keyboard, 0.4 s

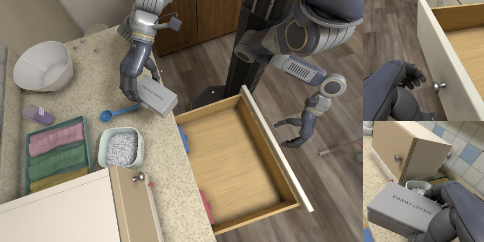R -156 472 285, 7 94 -33, -60 -22 -77, 68, tips 15 6 124, 22 89 125, 4 89 125, -12 89 121, -28 85 109. L 318 737 209, -62 79 2, -30 -26 92, 61, tips 15 -9 124, 21 -85 125, 4 -84 125, -12 -85 122, -27 -87 109. Camera 818, -10 93 36, 99 11 0

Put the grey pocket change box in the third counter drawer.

R> d78 s59 q2 x15 L> d15 r18 w20 x1
